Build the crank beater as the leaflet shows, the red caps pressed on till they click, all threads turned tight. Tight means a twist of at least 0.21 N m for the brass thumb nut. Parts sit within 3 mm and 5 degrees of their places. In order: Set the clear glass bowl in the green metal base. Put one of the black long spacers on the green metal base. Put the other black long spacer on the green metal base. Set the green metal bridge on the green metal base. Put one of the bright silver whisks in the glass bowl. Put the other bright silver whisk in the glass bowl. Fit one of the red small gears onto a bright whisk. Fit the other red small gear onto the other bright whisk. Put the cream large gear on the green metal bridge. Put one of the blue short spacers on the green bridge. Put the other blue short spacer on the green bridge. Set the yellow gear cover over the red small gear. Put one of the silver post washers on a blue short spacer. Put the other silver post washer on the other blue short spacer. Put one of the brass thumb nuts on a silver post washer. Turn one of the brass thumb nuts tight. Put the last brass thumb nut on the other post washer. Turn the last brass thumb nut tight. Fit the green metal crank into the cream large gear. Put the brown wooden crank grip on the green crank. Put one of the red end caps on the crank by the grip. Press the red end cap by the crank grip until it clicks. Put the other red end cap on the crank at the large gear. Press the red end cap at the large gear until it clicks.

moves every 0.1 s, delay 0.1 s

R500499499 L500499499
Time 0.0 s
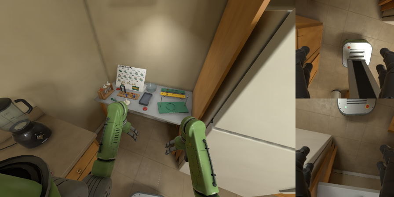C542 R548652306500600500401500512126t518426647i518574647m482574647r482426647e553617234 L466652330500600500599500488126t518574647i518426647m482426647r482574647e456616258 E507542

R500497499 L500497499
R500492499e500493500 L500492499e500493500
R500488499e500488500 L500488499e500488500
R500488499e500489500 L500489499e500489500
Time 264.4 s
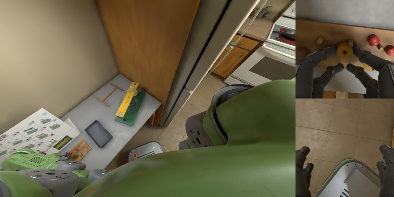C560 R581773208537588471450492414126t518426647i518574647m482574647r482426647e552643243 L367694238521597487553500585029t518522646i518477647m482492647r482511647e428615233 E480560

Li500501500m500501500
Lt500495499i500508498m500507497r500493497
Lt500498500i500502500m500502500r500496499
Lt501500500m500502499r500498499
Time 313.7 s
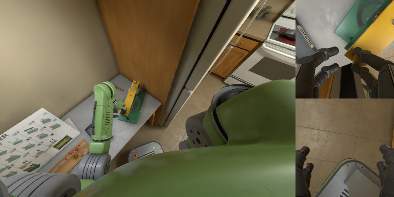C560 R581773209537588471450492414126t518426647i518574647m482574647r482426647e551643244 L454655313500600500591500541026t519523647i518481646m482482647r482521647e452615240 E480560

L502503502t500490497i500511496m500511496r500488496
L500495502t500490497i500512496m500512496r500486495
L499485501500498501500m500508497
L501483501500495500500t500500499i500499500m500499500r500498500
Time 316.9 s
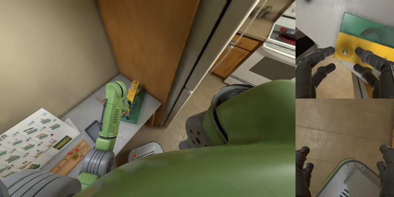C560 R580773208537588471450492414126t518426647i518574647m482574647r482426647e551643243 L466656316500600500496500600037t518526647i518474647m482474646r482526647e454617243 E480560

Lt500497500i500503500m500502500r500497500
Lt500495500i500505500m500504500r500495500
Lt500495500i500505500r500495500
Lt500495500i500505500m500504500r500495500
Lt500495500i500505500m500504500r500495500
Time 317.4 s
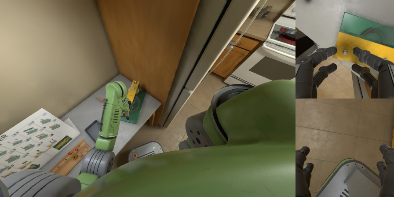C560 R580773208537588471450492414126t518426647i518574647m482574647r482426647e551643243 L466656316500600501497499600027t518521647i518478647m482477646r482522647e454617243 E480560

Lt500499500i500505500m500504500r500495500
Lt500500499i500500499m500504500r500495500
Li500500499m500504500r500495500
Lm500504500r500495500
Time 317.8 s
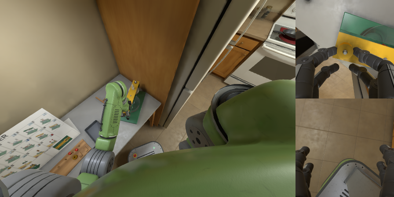C560 R580773208537588471450492414126t518426647i518574647m482574647r482426647e551643243 L466656316500600501497500600026t518521647i518479647m482482646r482516647e454617243 E480560

L499500500m500504500r500495500
Lt500500501m500504500r500495500
Lm500504500r500495500
Lm500504500r500495500
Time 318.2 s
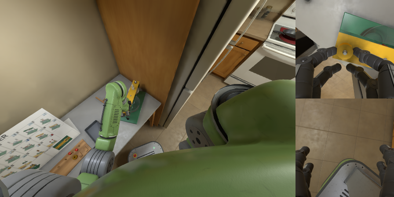C560 R580773208537588471450492414126t518426647i518574647m482574647r482426647e551643243 L466656316500600501497500600027t518521647i518479647m482487646r482510647e454617243 E480560

Lt500500499m500504500r500495500
Lm500504500r500496500
Lm500504500
Lm500505500
Lm500501500r500498499
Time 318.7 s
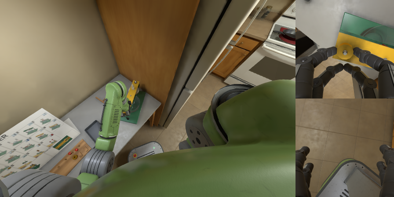C560 R580773208537588471450492414126t518426647i518574647m482574647r482426647e551643243 L466656316500600501497500600027t518522646i518479647m482491647r482505647e454617243 E480560

Lt500484494i500523491m500521488r500477487
Lt500470485i500542476m500539470r500459468
Lt500462476i500551461m500548455r500452452
Lt500463477i500550462m500547457r500453453
Lt500463477r500453454
hold
Lt500464478
hold
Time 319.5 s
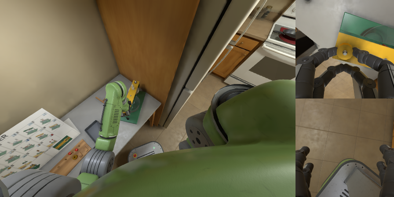C560 R580773208537588471450492414126t518426647i518574647m482574647r482426647e551643243 L466656315501600500497500600020t519518645i518482646m482494645r482503645e454617243 E480560

hold
hold
L500498499
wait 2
L500498498500508501500
L499498497500516501500
L499498496500520500500
L499498496501521500500
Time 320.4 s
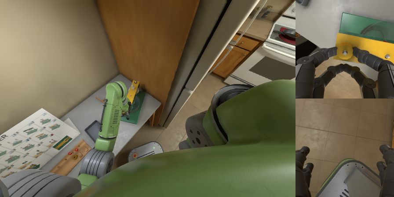C560 R580773208537588471450492414126t518426647i518574647m482574647r482426647e551643243 L466656315500600500510500599020t520518645i518482646m482494645r482503645e454616242 E480560

L498498496501521500500
L498498497500520500500
L498498498500514501500
hold
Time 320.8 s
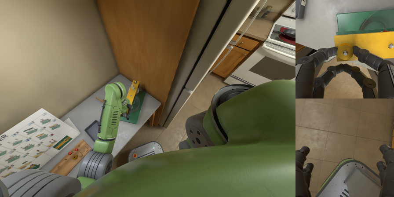C560 R581773208537588471450492414126t518426647i518574647m482574647r482426647e551643243 L465656314500600500535500594020t521518645i518482645m482494645r482503645e454615241 E480560

L504498498500503500500
Li501548463
Li501548463
L504498498500501500500i501548463
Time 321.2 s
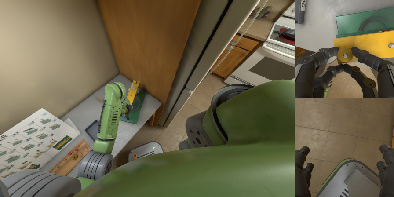C560 R581773208537588471450492414126t518426647i518574647m482574647r482426647e552643243 L465656314500600500539500592018t520518645i518483645m482494645r482503645e454614240 E480560

L504498497500507500500i501548463
L504498496500512500500i501548463
L504498497500510499500i502548463
Li502548463
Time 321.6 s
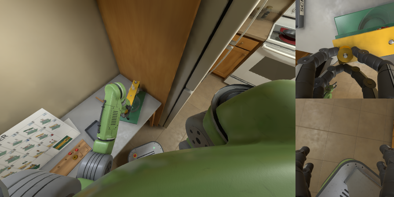C560 R581773208537588471450492414126t518426647i518574647m482574647r482426647e552643243 L465656313500600500548500588018t520518645i518483645m482494645r482503645e454614240 E480560

Lt497464478i502548464
Li502548464
Lt498472485i502540476m500539471r500461469
Lt500490496i501515494m500515493r500484492
Lt501501500i500500501m500500501r500500501
Lt501501500i500499500m500499500r500501500
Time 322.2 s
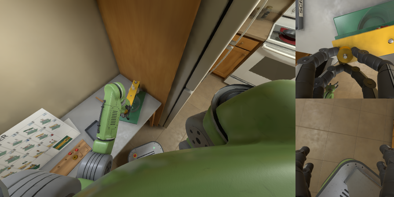C560 R581772208537588471450492414126t518426647i518574647m482574647r482426647e552643243 L465656313500600500549500587019t520518645i518483645m482494646r482503646e454613240 E480560

Lt500501500m500499499r500501499
L503500498500500500500t500501500i500500499m500499499r500501499
Lt499504499i500498499m500495499r500505499
Lt498505500i500497500m500489500r500511500
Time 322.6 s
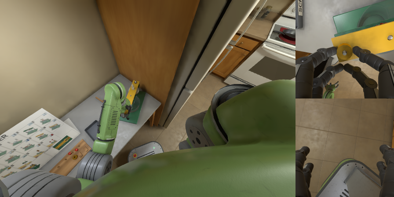C560 R580773208537588471450492414126t518426647i518574647m482574647r482426647e551643243 L465655313500600500550500587026t521521646i518479646m482491646r482506646e453613240 E480560

Lt498505501i500496501m500489501r500515501
Lt499501501i500498501m500492501r500512501
Lt499498501i500501501
Lt500497500i500503500m500498500
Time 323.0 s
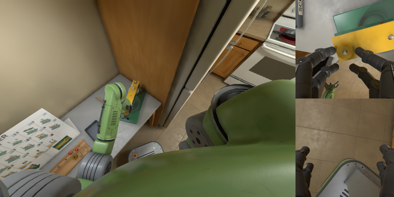C560 R580773208537588471450492414126t518426647i518574647m482574647r482426647e551643243 L466656313500600500550500587035t519526646i518475647m482480646r482519647e453613240 E480560

Lt500497500
hold
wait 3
L500501500
hold
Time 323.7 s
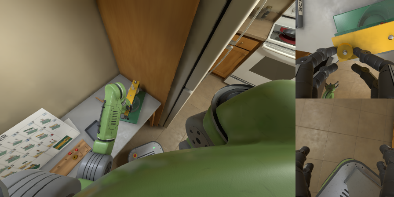C560 R580773208537588471450492414126t518426647i518574647m482574647r482426647e551643243 L466656313500600500550500587028t519522646i518478647m482478646r482522647e453613240 E480560

hold
hold
L496500502
L492500504
L490500505
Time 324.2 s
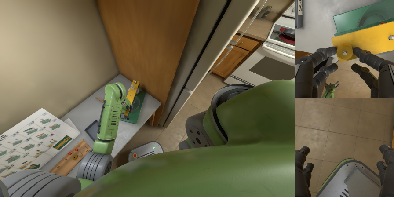C560 R580773208537588471450492414126t518426647i518574647m482574647r482426647e551643243 L465656314500600500550500587028t519522646i518478647m482478646r482522647e453614240 E480560

L491500504
L494500503
hold
hold
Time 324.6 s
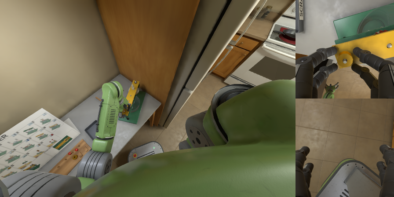C560 R580773208537588471450492414126t518426647i518574647m482574647r482426647e551643243 L462656315500600500550500587028t519522646i518478647m482478646r482522647e453613241 E480560

Lt500498500i500503500m500502500r500497500
Lt500496500i500505500m500504500r500495500
Lt500496500i500505500r500495500
Lt500496500i500505500m500504500r500494500
Lt500496500i500505500m500504500r500494500
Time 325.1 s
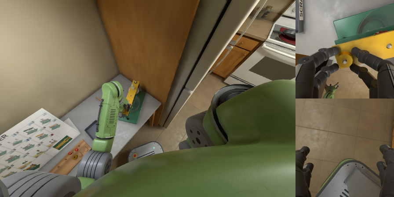C560 R580773208537588471450492414126t518426647i518574647m482574647r482426647e551643243 L462656315500600500550500587021t519519646i518482647m482481646r482518647e453613241 E480560

Lt500496500i500505500m500504500r500494500
Lt500496500i500505500m500504500r500494500
Lt500496500i500505500m500504500r500494500
Lt500496500i500506499m500504500r500494499
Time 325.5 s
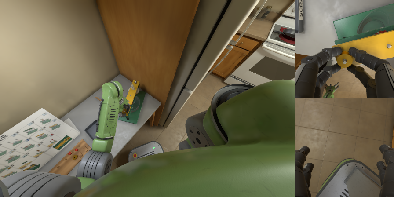C560 R580773208537588471450492414126t518426647i518574647m482574647r482426647e551643243 L462656315500600500550500587010t519514646i518487647m482486646r482511647e453613241 E480560

Lt500501500i500501499m500504500r500495499
Lm500504500r500499499
Lm500505500
Lm500505500
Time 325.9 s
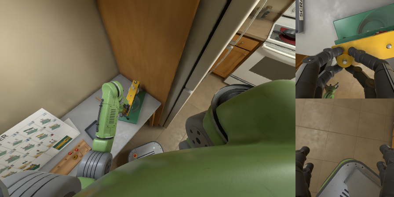C560 R580773208537588471450492414126t518426647i518574647m482574647r482426647e551643243 L462656315500600500550500587009t519514647i518489647m482489647r482508647e453613241 E480560

Lm500503500
Lt500485493i500521489m500521488r500478488
Lt500471483i500539473m500538471r500460471
Lt500468480i500543467m500541465r500456464
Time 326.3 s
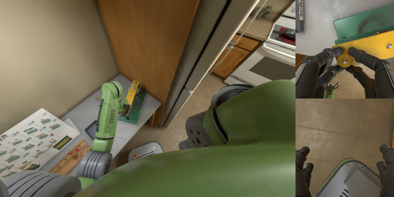C560 R580773208537588471450492414126t518426647i518574647m482574647r482426647e551643243 L462656315500600500550500587005t519512646i518491646m482495646r482507646e453613241 E480560

Lt499473480i500544463m500542461r500454459
Li500544461m500543459r500452456
Lt498477483i500545460m500542461r500452456
Lt498481488i500541468m500537469r500456465
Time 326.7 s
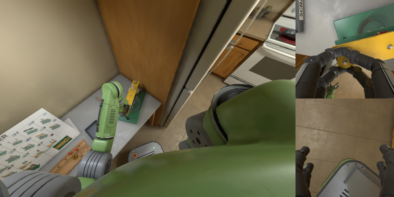C560 R581773208537588471450492414126t518426647i518574647m482574647r482426647e551643243 L462657315500600500550500587000t520499640i518493644m482499643r482506645e453614241 E480560

L500498500500503500500t498511507i500496502m500496503r500502501
L500498500500519500500t498508507m500497504e500500500
L500499500500534500500t499506506
L501500500500529500500t498504503i500501500m500498501r500498499
L501500500500514500500t498494496i500524488m500518489r500474487e500502500
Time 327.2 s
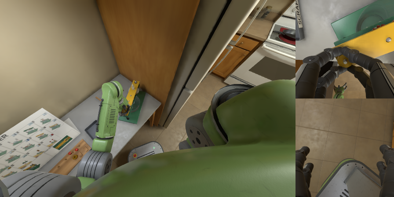C560 R581773208537588471450492414126t518426647i518574647m482574647r482426647e551643243 L462656316500600500568500573000t521499643i518489646m482500645r482511647e453613242 E480560

Lt497483486i500543469m500534471r500456468
Lt496476479i500551455m500542457r500448453
L500500501500503500500
L500499501500514500500i500551455r500448453
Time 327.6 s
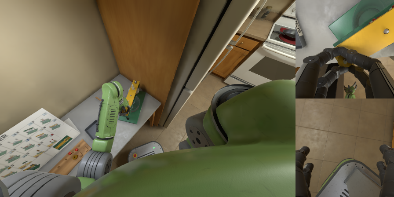C560 R581773208537588471450492414126t518426647i518574647m482574647r482426647e551643243 L462656315500600500576500565000t521495640i518490646m482502643r482510647e453614242 E480560

L500499501500524500500m500541460e500500500
L501499501500520500500
Lt498478483
L502499502500503500500
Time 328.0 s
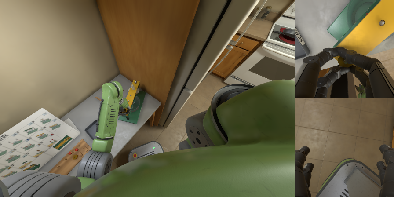C560 R581773208537588471450492414126t518426647i518574647m482574647r482426647e551643244 L462656315500600500589500546000t520494639i518489646m482504642r482511647e453614242 E480560

hold
L501499502500498500500t498479483i500551455m500539461r500448453
L501499502500479500500t498488491i500542470m500528476r500457469
L501499502500460500500t499508502i500516491m500502496r500483490
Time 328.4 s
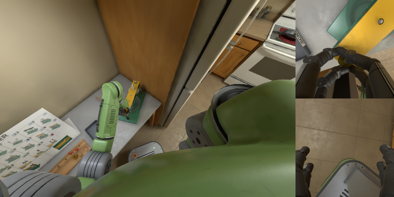C560 R581773208537588471450492414126t518426647i518574647m482574647r482426647e551643244 L462656315500600500589500546000t521494639i518489647m482504642r482511647e453614242 E480560

L501499501500449499500t499522506i500494499m500481503r500505498
L501499501500449499500t499522507i500491500m500480504r500509500e500505502
L501499501500465500500t499520507i500489502
L500500500t498511503i500493501m500488502r500506501
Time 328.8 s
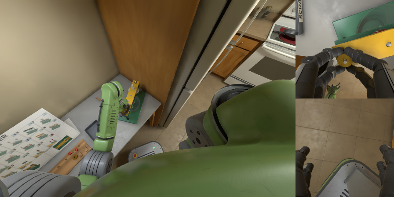C560 R581773208537588471450492414126t518426647i518574647m482574647r482426647e551643243 L462656315500600501545499589009t520512645i518487645m482490645r482513645e453617242 E480560

Lt499503500i500498500m500496500
Lt499499499m500499500
Lm500501500
hold
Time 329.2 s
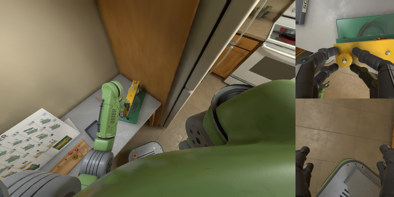C560 R580773208537588471450492414126t518426647i518574647m482574647r482426647e551643243 L462656316500600501534499594023t518520646i518481646m482480647r482519646e453617242 E480560

L499498500t500503500i500497500m500497500r500504500
L499489500t500507500i500493500m500493500r500508500
L496481500500498499500r500507500
L487481503499495498500
L474488507499491496500
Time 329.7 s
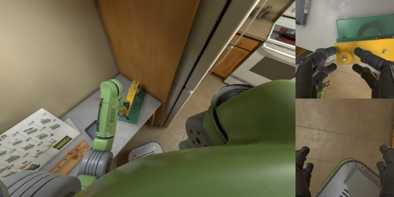C560 R580773208537588471450492414126t518426647i518574647m482574647r482426647e551643243 L461652316500600501533499594034t518525646i518476646m482475647r482525646e453614243 E480560

L460498510498486495500
L450506510498482493500
L444511507499480493500
L443512502500480493500e483504506
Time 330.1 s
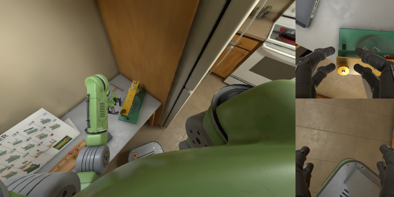C560 R580773208537588471450492414126t518426647i518574647m482574647r482426647e551643243 L447650319508600499516500599036t518526646i518474646m482474647r482527646e449612247 E480560

L443512496500480493500e483502502
L444511492501480493500e483501500
L445511487502480493500e483503497
L446512482502480493500
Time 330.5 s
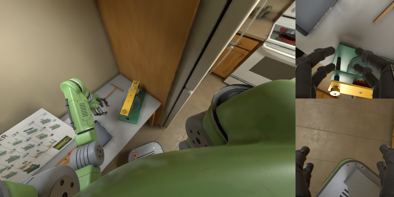C560 R581773208537588471450492414126t518426647i518574647m482574647r482426647e551643243 L424655318519598502488500599036t518526646i518474646m482474647r482527646e443613249 E480560

L449512476502480494500
L451512472502480494500
L454512467503480494500
L458512463504480494500
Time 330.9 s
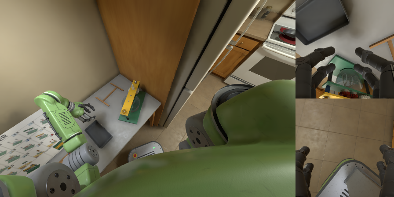C560 R581773208537588471450492414126t518426647i518574647m482574647r482426647e551643243 L403660310527596512460500592036t518526646i518474646m482474647r482527646e436616246 E480560

L462512458504480494500
L466512454504480494500
L471511451504480495500
L476512450505480496500
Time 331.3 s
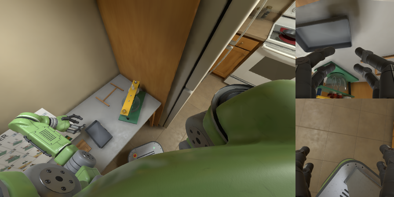C560 R581773208537588471450492414126t518426647i518574647m482574647r482426647e551643243 L387665294531592526436500576036t518526646i518474646m482474647r482527646e433619239 E480560

L482512448505481496500
L487512446505481496500
L492512444506480496500
L496514445506481496500
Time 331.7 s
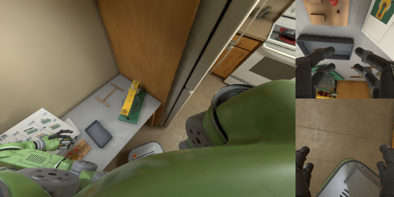C560 R581773208537588471450492414126t518426647i518574647m482574647r482426647e552643243 L378669273527587541417499556036t518526646i518474646m482474647r482527646e436623232 E480560

L500519453505483497500
L503525463503487498500
L503531477502492499500
L501531490
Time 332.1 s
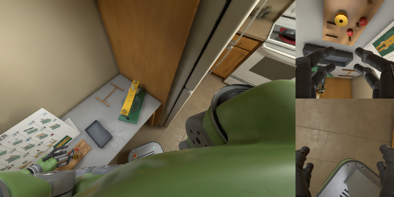C560 R581773208537588471450492414126t518426647i518574647m482574647r482426647e551643244 L377677254519582554406500534036t518526646i518474646m482474647r482527646e442626228 E480560

L500521498500499500500
hold
hold
L501499500
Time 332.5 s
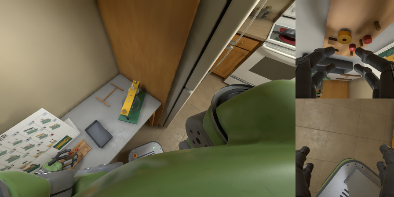C560 R581773208537588471450492414126t518426647i518574647m482574647r482426647e552643243 L378686251518581556405500531036t518526646i518474646m482474647r482527646e442629227 E480560

L501501500
L501509500499500500500
L502518500498500500500
L502520500
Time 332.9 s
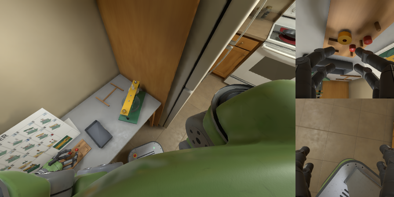C560 R581773208537588471450492414126t518426647i518574647m482574647r482426647e551643243 L377687251518582555405500531036t518526646i518474646m482474647r482527646e442629227 E480560

L501515500e502510500
L500507500
hold
hold
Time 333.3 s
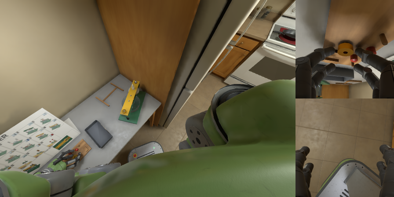C560 R581773208537588471450492414126t518426647i518574647m482574647r482426647e552643243 L378693251518582554405501531036t518526646i518474646m482474647r482527646e443632227 E480560

Lt500498500i500503500m500503500r500497500
Lt500496500i500505500m500505500r500495500
Lt500496500m500505500
Lt500496500i500505500m500505500r500495500
Lt500496500i500505500m500505500r500495500
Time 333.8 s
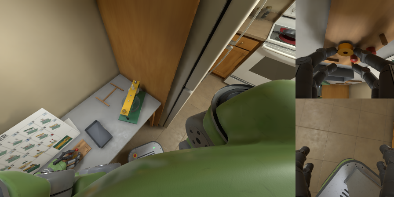C560 R581773208537588471450492414126t518426647i518574647m482574647r482426647e551643243 L378693251518582554405500531029t518523646i518478646m482478647r482523646e443632227 E480560

Lt500496500i500505500m500505500r500495500
Lt500501500i500499500m500505500r500495500
Lm500505500r500495500
Lm500505500r500495500
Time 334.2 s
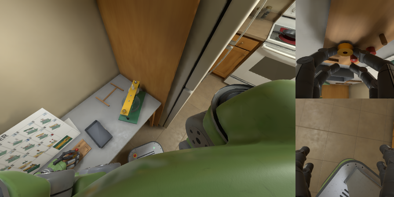C560 R581773208537588471450492414126t518426647i518574647m482574647r482426647e551643243 L378693251518582554405500531025t518521647i518480647m482483647r482517646e443632227 E480560

Lm500505500r500495500
Li500501500m500505500r500495500
Lm500505500r500495500
Lm500505500r500495500
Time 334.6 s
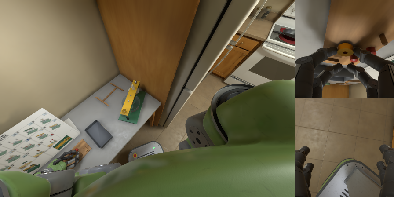C560 R581773208537588471450492414126t518426647i518574647m482574647r482426647e551643243 L378693251518582554405500531027t518522647i518479647m482489647r482511647e443632227 E480560

Lm500505500r500495500
Lt500498500i500504499m500503499r500497499
Lt500493498i500511497m500509496r500491496
Lt500488496i500517494m500515492r500486492
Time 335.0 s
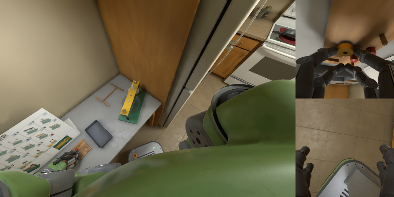C560 R581773208537588471450492414126t518426647i518574647m482574647r482426647e551643243 L378693251518582554405500531026t518522647i518480647m482493647r482507647e443632227 E480560

Lt500488496i500517494m500516492r500484492
Lt500488496
L500494501
L500488501
